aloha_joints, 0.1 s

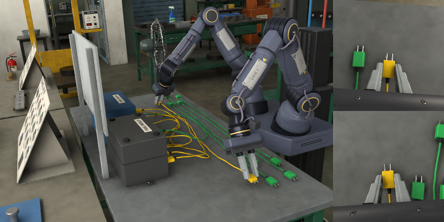R joints -3 27 -13 106 -60 49 109, 468 -383 881, 12 -48 -87, -97 -25 0, 21. L joints -10 33 -34 96 -42 47 99, 473 448 886, 2 50 -87, 100 -3 0, 21. Torso joints 453. Camera 1033 1238 1456, -33 -88 -35, -93 37 -6
[-0.178, 0.570, -0.586, 1.672, -0.741, 0.818, 1.726, 0.19, -0.056, 0.470, -0.222, 1.849, -1.052, 0.859, 1.894, 0.19, 0.453]

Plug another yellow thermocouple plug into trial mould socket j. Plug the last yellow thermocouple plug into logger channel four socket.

[-0.202, 0.501, -0.559, 1.683, -0.771, 0.824, 1.610, 0.00, -0.056, 0.421, -0.200, 1.844, -1.047, 0.858, 1.790, 0.00, 0.453]
